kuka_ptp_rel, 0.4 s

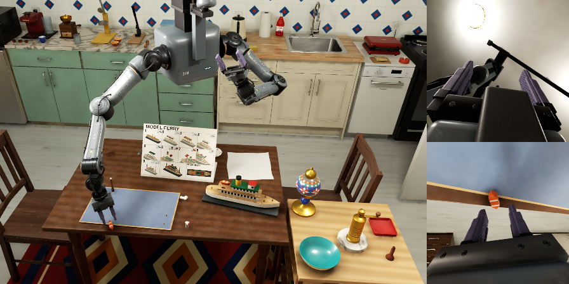R joints 15 62 -41 47 -43 9 70, 373 -656 58, 29 9 -95, 15 98 14, 42. L joints 51 30 -72 116 44 37 -139, 384 -10 755, -13 -45 89, 78 50 37, 94. Torso joints 579. Base. Camera 1710 -924 1379, -70 44 -56, 53 85 1

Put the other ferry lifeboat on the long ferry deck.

R: PTP_REL {A1 4.81, A2 -4.87, A3 -3.57, A4 -9.88, A5 -0.40, A6 2.64, A7 -4.51}
L: PTP_REL {A1 0.03, A2 -0.02, A3 0.03, A4 0.01, A5 -0.02, A6 -0.05, A7 0.00}
